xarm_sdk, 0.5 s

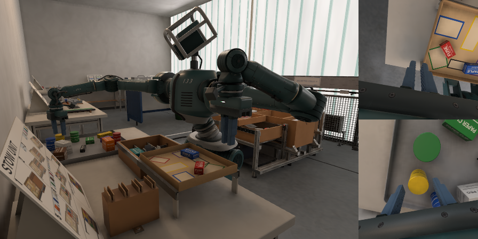R 567 -480 853, -1 0 -100, -41 91 0, 59. L 303 447 985, 0 0 -100, -10 -100 0, 12. Base. Camera 769 824 1169, -60 -77 -21, -79 62 -1
right.set_servo_cartesian([566.6, -480.5, 852.7, 179.8, -0.7, -155.6])
right.set_gripper_position(456)
left.set_servo_cartesian([302.8, 447.1, 984.6, 180.0, -0.2, -5.6])
left.set_gripper_position(95)
base.move(0.0, 0.0, 0.0)

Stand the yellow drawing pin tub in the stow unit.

right.set_servo_cartesian([566.5, -480.1, 834.3, 179.8, -0.5, -155.7])
right.set_gripper_position(283)
left.set_servo_cartesian([302.7, 447.1, 984.6, 179.9, -0.2, -5.7])
